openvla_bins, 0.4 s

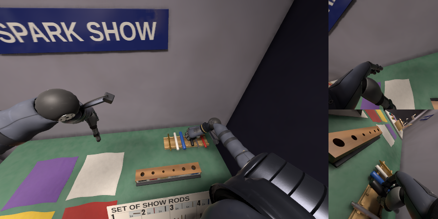R 197 218 805, -3 58 81, -99 7 -8, 14, tips 17 31 124, 21 60 125, 5 61 125, -12 59 121, -27 58 109. L -277 76 449, 0 77 64, 50 55 -66, 96, tips 15 12 123, 21 -106 124, 4 -106 125, -13 -107 122, -28 -104 102. Base. Head -30 40. Camera 1551, 0 -77 -64

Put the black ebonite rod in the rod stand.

128 99 102 128 128 128 1 128 128 128 128 128 128 128 128 128 128 128 128 128 128 128 128 128 128 128 128 128 255 128 128 128 128 128 128 128 128 128 128 128 128 128 128 128 128 128 128 128 128
